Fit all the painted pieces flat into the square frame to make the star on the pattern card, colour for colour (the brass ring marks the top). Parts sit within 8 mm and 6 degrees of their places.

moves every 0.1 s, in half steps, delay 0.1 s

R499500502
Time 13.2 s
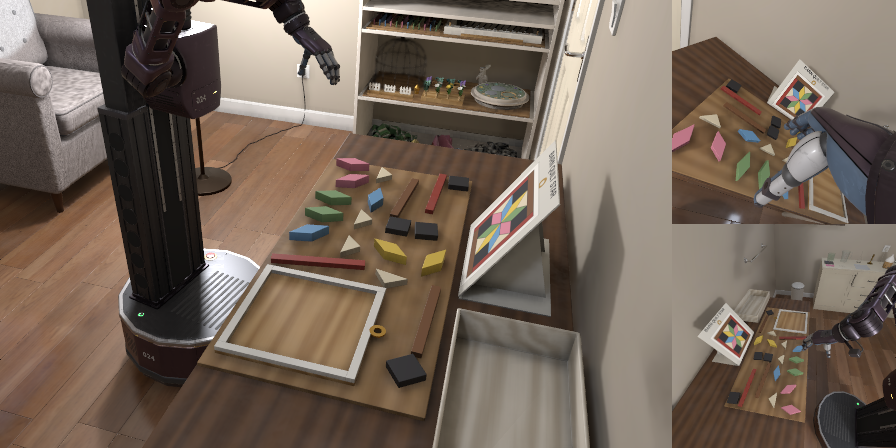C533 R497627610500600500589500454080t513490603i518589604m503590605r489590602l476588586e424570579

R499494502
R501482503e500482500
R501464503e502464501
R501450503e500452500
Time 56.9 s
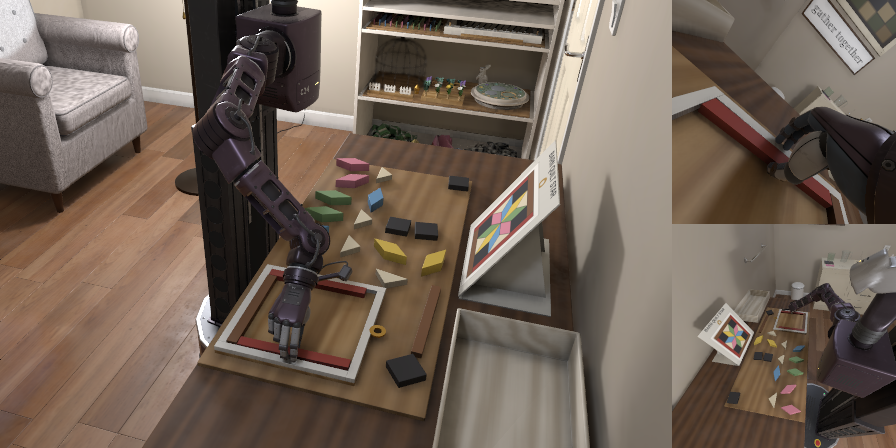C533 R491701449493597475475474407026t513520605i520559606m505558605r491534554l482532549e455621511

R499498502r500500501
R502498505l500501501
hold
hold
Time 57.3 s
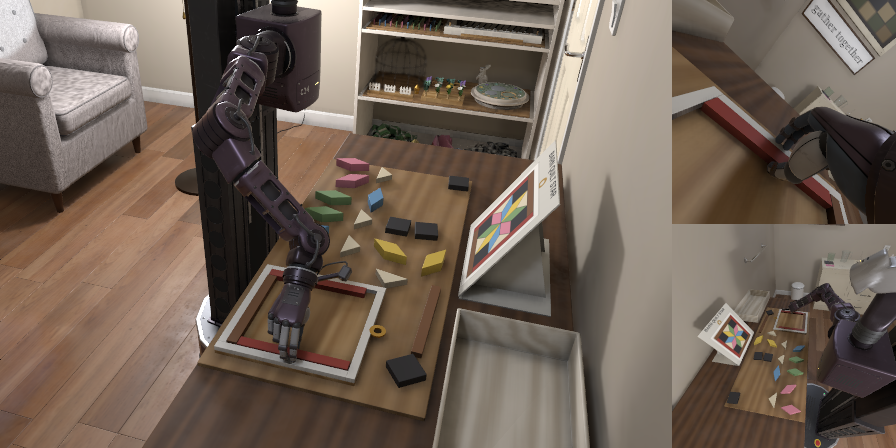C533 R491701450493597475475474407025t513521605i520559606m505558605r491534555l482533550e455621511

hold
R500486504500502500500
R500476504t500497500i500502500m500503500
R500468504
R505462504500496500500
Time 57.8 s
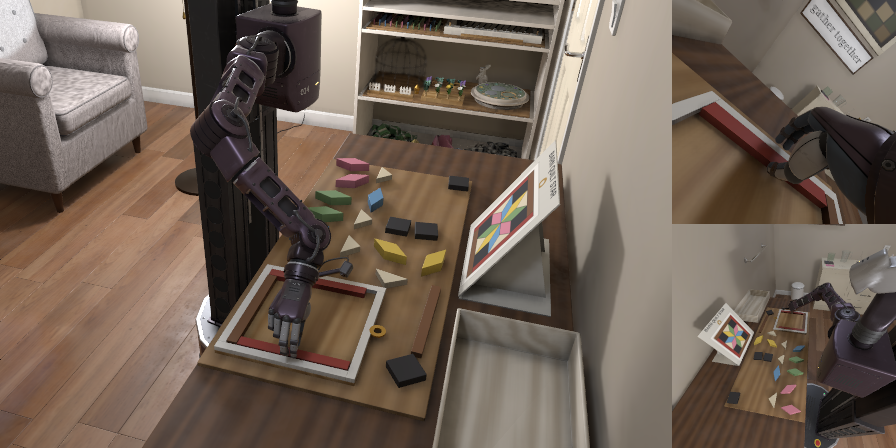C533 R491697450493597475474474407028t512519605i520560606m505560605r491534555l482533550e453620511

R525444512512482499500
R548430520524466496500
R571440528530452496500
R582464533529444498500
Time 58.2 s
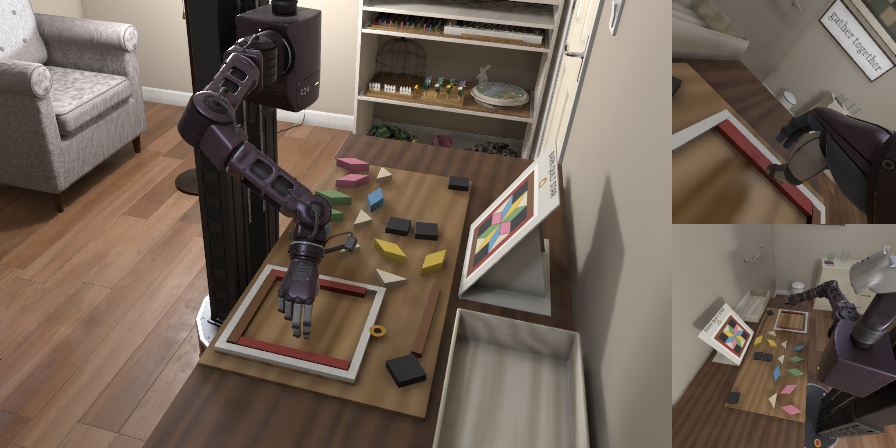C533 R500686454499599487494487401030t512518605i520561606m505561605r491534555l482533550e447616512

R590484534526440501500
R590494534523440504500
R589496536520440505500
R588496538515440505500e554490492
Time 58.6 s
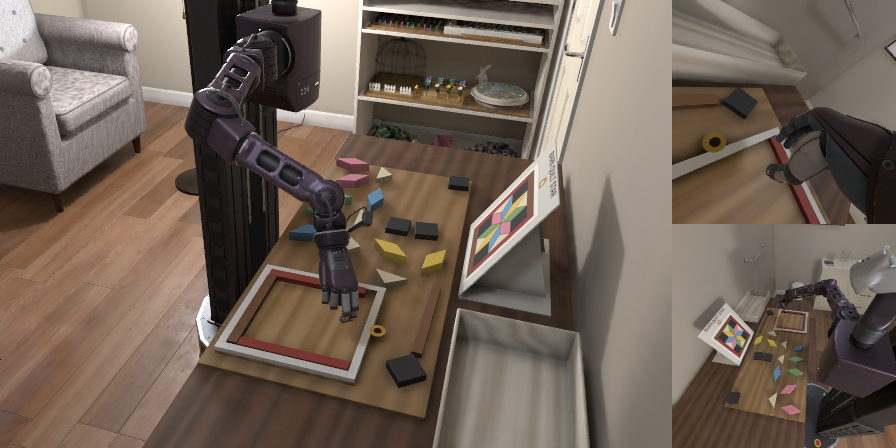C533 R518684461498600504535504406030t512518605i520561606m505561605r491534555l482533550e453615511

R590498539509440504500e556494497
R590500539505440504500e561502497
R587504540502440501500e557508500
R587502540499440497500e556512501
